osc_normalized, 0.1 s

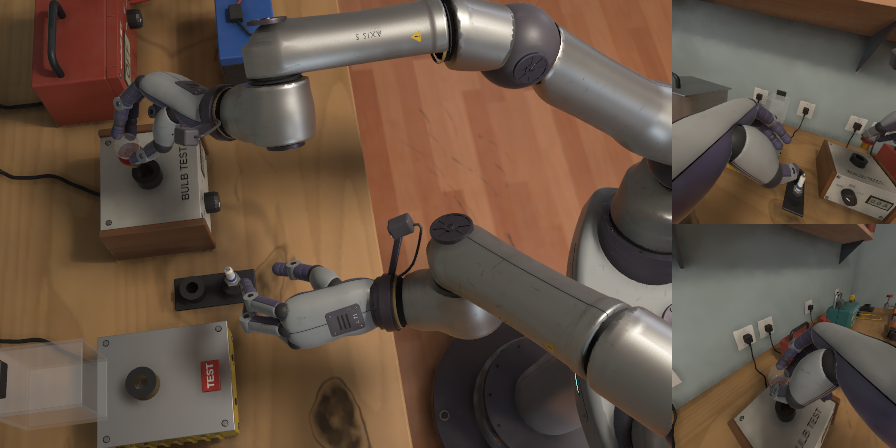R 789 -126 193, 61 28 -74, 56 -81 15, 22, tips 17 32 137, 24 72 138, 6 68 137, -11 28 71. L 597 44 171, 67 -47 -58, -69 -69 -23, 32, tips 17 -27 137, 25 -76 138, 5 -76 138, -11 -30 89. Camera 488 310 988, 3 -39 -92, -100 -7 -1

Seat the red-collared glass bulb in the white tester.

[-0.007, -0.004, -0.028, 0.010, 0.024, 0.000, 0.87, 0.000, 0.000, 0.000, 0.000, 0.000, 0.000, 0.000, 0.000, 0.000, 0.000, 0.000, 0.000, 0.000, 0.000, 0.000, 0.000, 0.000, 0.000, 0.41, 0.000, 0.000, 0.000, 0.000, 0.000, 0.000, 0.000, 0.000, 0.000, 0.000, 0.000, 0.000]
